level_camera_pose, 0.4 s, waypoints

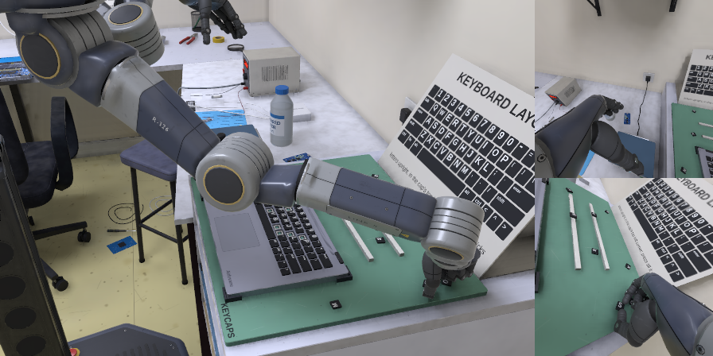R 276 594 608, 0 100 0, 48 0 88, 4, tips 18 32 107, 19 58 108, 6 44 72, -10 40 63, -21 40 57. L -103 324 1166, 35 86 -36, -65 -6 -76, 96, tips 15 12 123, 21 -106 124, 4 -106 125, -13 -107 122, -28 -104 102. Base. Camera 607, 0 53 85, 100 0 0
R569649402500600500548500588004t500500500i500500500m500500500r500500500l500500500 L474581542535586464435494424096t500500500i500500500m500500500r500500500l500500500 B500500500

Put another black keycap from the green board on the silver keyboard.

R565644405513599498554495584000t500505498i501494497m500500495r500500495l500501496
